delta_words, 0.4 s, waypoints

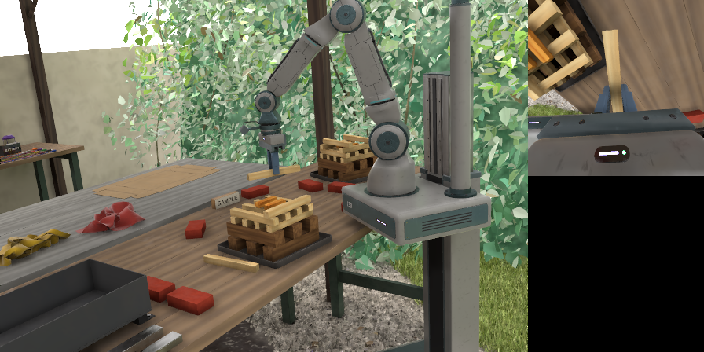R -2 395 1688, 1 100 1, -35 -1 94, 19. Base. Camera 585, -2 24 97, 100 9 0

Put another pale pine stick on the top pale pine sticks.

R left 52 near 97 ccw 21 close 7 B500500500
